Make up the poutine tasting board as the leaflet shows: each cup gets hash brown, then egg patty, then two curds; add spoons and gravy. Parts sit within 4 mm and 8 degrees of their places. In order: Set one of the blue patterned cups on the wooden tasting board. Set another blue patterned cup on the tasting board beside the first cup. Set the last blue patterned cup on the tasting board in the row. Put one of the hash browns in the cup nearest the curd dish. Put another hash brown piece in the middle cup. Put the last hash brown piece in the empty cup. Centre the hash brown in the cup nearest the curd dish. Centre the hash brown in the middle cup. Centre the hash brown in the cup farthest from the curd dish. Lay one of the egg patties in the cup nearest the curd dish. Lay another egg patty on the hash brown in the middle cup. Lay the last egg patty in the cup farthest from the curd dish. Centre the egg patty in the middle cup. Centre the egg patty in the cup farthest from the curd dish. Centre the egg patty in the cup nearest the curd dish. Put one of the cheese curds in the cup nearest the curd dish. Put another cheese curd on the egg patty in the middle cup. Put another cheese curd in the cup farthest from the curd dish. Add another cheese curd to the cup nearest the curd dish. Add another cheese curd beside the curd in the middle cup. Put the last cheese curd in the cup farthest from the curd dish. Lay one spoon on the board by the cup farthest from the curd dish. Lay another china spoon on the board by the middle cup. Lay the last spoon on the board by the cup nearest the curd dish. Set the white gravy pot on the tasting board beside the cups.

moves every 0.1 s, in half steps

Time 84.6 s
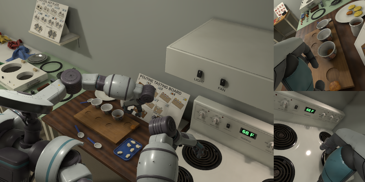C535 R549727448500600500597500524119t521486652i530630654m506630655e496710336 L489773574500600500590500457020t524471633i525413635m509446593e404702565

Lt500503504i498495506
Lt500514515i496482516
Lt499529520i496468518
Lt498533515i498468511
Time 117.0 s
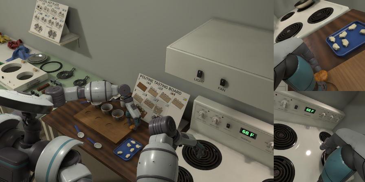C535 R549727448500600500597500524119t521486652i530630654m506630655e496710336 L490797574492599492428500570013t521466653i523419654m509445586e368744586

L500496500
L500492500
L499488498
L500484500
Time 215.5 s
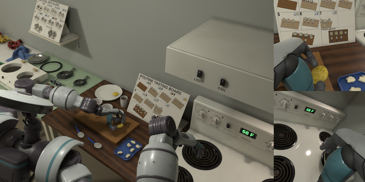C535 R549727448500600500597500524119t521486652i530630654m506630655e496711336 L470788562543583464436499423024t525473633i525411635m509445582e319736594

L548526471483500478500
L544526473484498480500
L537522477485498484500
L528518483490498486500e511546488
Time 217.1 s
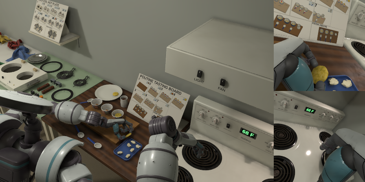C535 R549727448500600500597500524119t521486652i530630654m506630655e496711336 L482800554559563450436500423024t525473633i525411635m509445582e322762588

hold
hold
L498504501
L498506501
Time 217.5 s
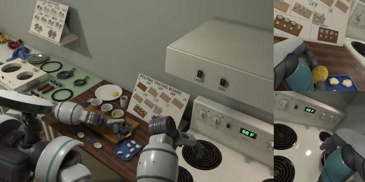C535 R549727448500600500597500524119t521486652i530630654m506630655e496711336 L482801554559563450436500423024t525473633i525411635m509445582e321762588

L497504503
L495502504
L493498506
L495496504
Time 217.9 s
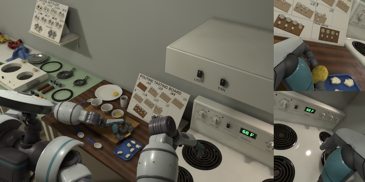C535 R549727448500600500597500524119t521486652i530630654m506630655e496711336 L481801555560563450436500423024t525473633i525411635m509445582e320762588

L495494504
L495496504
L493496506
L493496506
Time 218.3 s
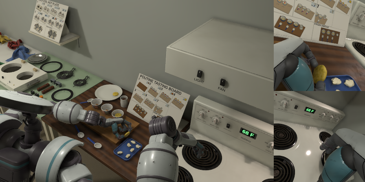C535 R549727448500600500597500524119t521486652i530630654m506630655e496711336 L480800556560563450436500423024t525473633i525411635m509445582e319761588

L493498506
L493500506
L493500506t499497500i501504499
L493500506
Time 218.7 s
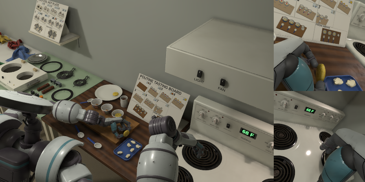C535 R549727448500600500597500524119t521486652i530630654m506630655e496711336 L479800557560563450436500423023t525472633i525412635m509445582e317761588

L493502506
L493502506t499498499i500502499
Lm500500501
Lt500498499m500500502
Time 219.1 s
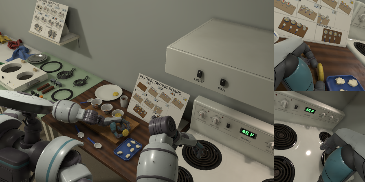C535 R549727448500600500597500524119t521486652i530630654m506630655e496711336 L478800558559563450436500423023t524472633i525412635m509445582e316760588

hold
hold
L498500501
L495500504
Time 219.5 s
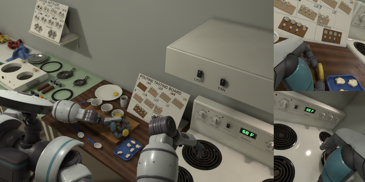C535 R549727448500600500597500524119t521486652i530630654m506630655e496711336 L477800558559563450436500423023t524472633i525412635m509445584e316760588

L493502506
L493502506
L493502506t500499500i500502500m500500501
L493502506t500500501i500501501m500500509
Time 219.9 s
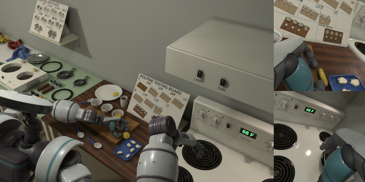C535 R549727448500600500597500524119t521486652i530630654m506630655e496711336 L476801559559563450436500423020t524470633i525414634m509445585e314760588

Lt500497501i500504501
L498500501t500496500i500504500
L500500500t500495500i501505500
Li501505500
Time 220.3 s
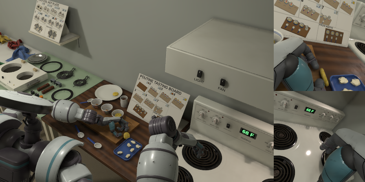C535 R549727448500600500597500524119t521486652i530630654m506630655e496711336 L476801560559563450436500423014t524467633i526418635m509445593e314760588

Lt500498500i501505500
Lt500498500i500505500
Lt500498500i500505500
Lt500497500i500505500
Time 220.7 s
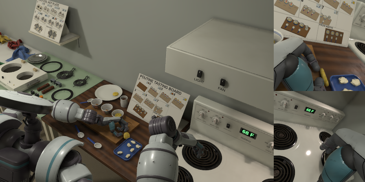C535 R549727448500600500597500524119t521486652i530630654m506630655e496711336 L476801560559563450436500423008t524463633i527425635m509445593e314760588

Lt500497500i501505500
Lt500496500i501505500
Lt500496500i501505500
Lt500496500i500505500
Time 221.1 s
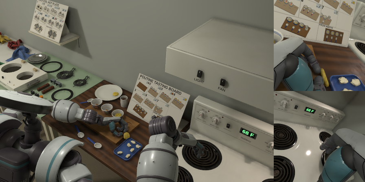C535 R549727448500600500597500524119t521486652i530630654m506630655e496711336 L476801560559563450436500423001t524459634i528431635m509445593e314760588

Lt500496500i500505500
Lt500495500
Lt500495500
Lt500495500
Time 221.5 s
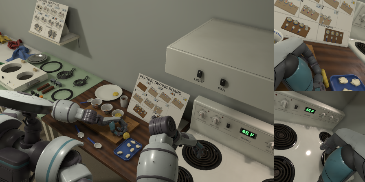C535 R549727448500600500597500524119t521486652i530630654m506630655e496711336 L476801560559563450436500423000t524454634i528435635m509445593e314760588

Lt500498500i500496500
L500486500t500503500i499492500
L500468500t500507500i499489500
L502454499506500505500t500510500i498489500
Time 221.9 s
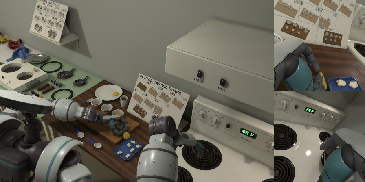C535 R549727448500600500597500524119t521486652i530630654m506630655e496711336 L476797560560563450436500423000t524456634i527428635m509445593e314758589

L504452499512500513500t500512501i499489500e525436520
L507460496522500527500t500512501i499489500e549410525
L510478493530500539500t500512501i499489500e576398524
L514490490536502544500t500511500i498489500e595396518
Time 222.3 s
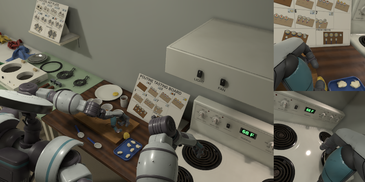C535 R549726448500600500597500524119t521486652i530630654m506630655e496710336 L476790559544582463436500423022t524471635i525412635m509445593e323742593

L514496490539502547500e609394510
L514498490541500548500e620398498
L514496490541500548500e627404486
L516500489541502548500e632412474
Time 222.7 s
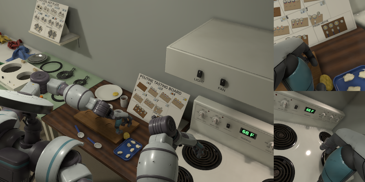C535 R549726448500600499597500524119t521486652i530630654m506630655e496711336 L478791558513598489436500423030t524477634i524407635m509445593e346722594

L516508489541502547500e635420463
L517512487538500545500
L517518487538500545500
L519520486538500543500
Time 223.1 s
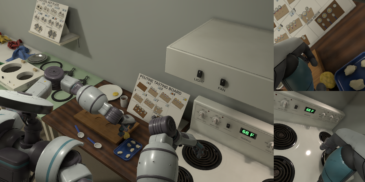C535 R549727448500600499597500524119t521486652i530630654m506630655e496711337 L479794557481597516436500424030t524477634i524407635m509445593e373708585

L517522487535500542500
L514518490529500535500e592514450
L510514491522500527500e561540468
L505510494515500514500e534532482
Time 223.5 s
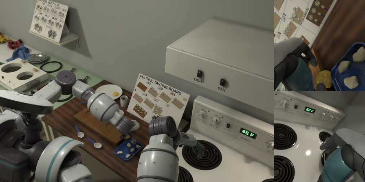C535 R549727448500600500597500524119t521486652i530630654m506630655e496711336 L481796556460586533436499423030t524477634i524407635m509445593e392710575

L502502499e514512492
hold
hold
L496510499e499516502
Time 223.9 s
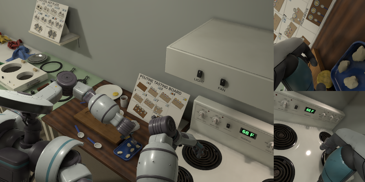C535 R549726448500600500597500524119t521486652i530630654m506630655e496711336 L481796556460585534436500423030t524477634i524407635m509445593e394712574

L491518498e490528509
L490522501e490536509
L490518503e488534510
L492514502e492534507
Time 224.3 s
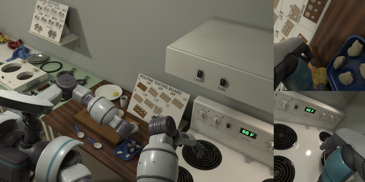C535 R549727448500600500597500524119t521486652i530630654m506630655e496711336 L479801556460585534436500423030t524477634i524407635m509445593e392719576

L495510504e490532507
L497510503e493530504
L497512503e491528505
L497506503e493518504
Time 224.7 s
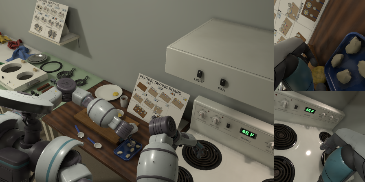C535 R549726448500600500597500524119t521486652i530630654m506630655e496711336 L478803557460585534436500423030t524477634i524407635m509445593e390725577

hold
hold
hold
Lt500498499i500502500
Lt500495499i501506500
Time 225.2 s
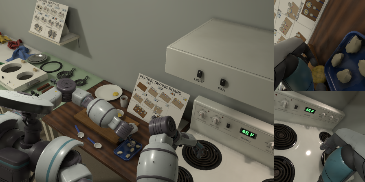C535 R549726448500600500597500524119t521486652i530630654m506630655e496711336 L478803557460585534436500423030t524477634i524407635m509445593e389726578

hold
hold
Lt500499499i500501499
Lt500497499i500503499m500500497
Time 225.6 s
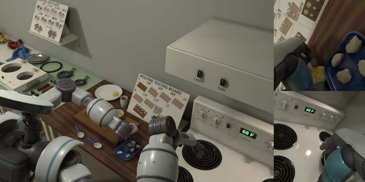C535 R549727448500600500597500524119t521486652i530630654m506630655e496711336 L478803557460585534436500423025t524474634i525411636m509445593e389726578

Lm500501496
hold
Lt500497499i500503499m500500496
Lm500500496
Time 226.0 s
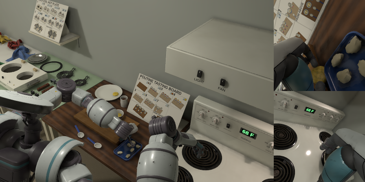C535 R549727448500600500597500524119t521486652i530630654m506630655e496711336 L478803557460585534436500423024t524473633i525411635m509446589e389726578

Lm500500496
Lm500500496
hold
L500500500e498510501
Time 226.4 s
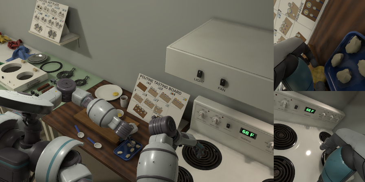C535 R549727448500600500597500524119t521486652i530630654m506630655e496711336 L478803557460585534436500423024t524473633i525411635m509446584e389726578

Lm500499498e496520501
L500498500e494524502
L500496500e494522502
L500492500e496512501
